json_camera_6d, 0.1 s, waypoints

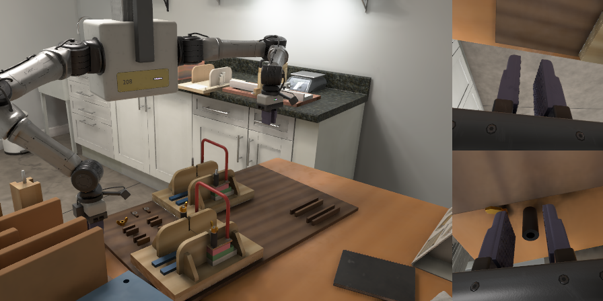R -387 231 1191, -2 93 36, 64 29 -71, 33. L 164 -117 1560, -2 93 36, -75 23 -63, 18. Base. Camera 698, 3 -93 -36
{"right": {"position": [-0.387, 0.231, 1.191], "rotation": [0.769, -0.216, 0.602, 0.639, 0.288, -0.713], "gripper": 0.033}, "left": {"position": [0.164, -0.117, 1.560], "rotation": [0.665, 0.285, -0.690, -0.747, 0.225, -0.626], "gripper": 0.018}, "base": [0.000, 0.000, 0.000]}

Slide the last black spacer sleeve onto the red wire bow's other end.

{"right": {"position": [-0.387, 0.230, 1.190], "rotation": [0.769, -0.215, 0.602, 0.639, 0.288, -0.714], "gripper": 0.012}, "left": {"position": [0.164, -0.117, 1.560], "rotation": [0.665, 0.273, -0.695, -0.746, 0.216, -0.629], "gripper": 0.019}, "base": [0.000, 0.000, 0.000]}
